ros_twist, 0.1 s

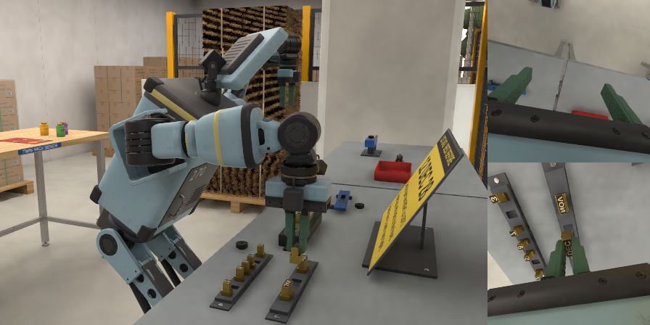R 553 -535 84, 1 0 -100, 100 -1 1, 11. L 303 308 289, 0 0 -100, 0 100 0, 110. Base. Camera 728 -1296 393, -34 92 -20, 94 35 1

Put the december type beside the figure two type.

right_twist: {linear: {x: -0.032, y: 0.188, z: 0.088}, angular: {x: 0.00, y: 0.00, z: 0.00}}
right_gripper: {position: 0.006}
left_twist: {linear: {x: 0.000, y: 0.000, z: 0.000}, angular: {x: 0.00, y: 0.00, z: 0.00}}
left_gripper: {position: 0.110}
cmd_vel: {linear: {x: 0.000, y: 0.000}, angular: {z: 0.00}}
